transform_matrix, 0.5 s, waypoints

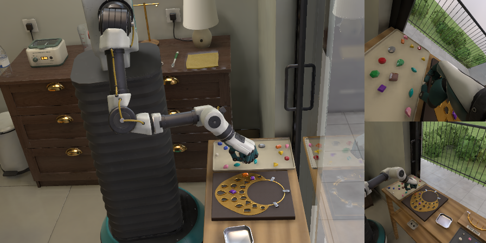R 398 -415 35, 0 0 -100, 96 -29 0, 2, tips 18 33 107, 19 56 109, 7 44 66, -9 40 59, -21 40 53. Base. Camera 147 -1714 1086, 3 84 -54, 99 -10 -10
matrix: 0.294 0.956 -0.003 0.398 0.956 -0.294 0.005 -0.415 0.004 -0.005 -1.000 0.035; gripper: 0.002; thumb: 0.018 0.033 0.107; index: 0.019 0.056 0.109; middle: 0.007 0.044 0.066; ring: -0.009 0.040 0.059; little: -0.021 0.040 0.053
base: 0.000 0.000 0.000

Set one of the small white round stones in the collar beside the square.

matrix: 0.400 0.917 -0.006 0.436 0.917 -0.400 -0.001 -0.491 -0.003 -0.005 -1.000 0.027; gripper: 0.000; thumb: 0.018 0.036 0.104; index: 0.020 0.050 0.105; middle: 0.007 0.045 0.065; ring: -0.009 0.041 0.058
base: 0.001 0.000 0.000
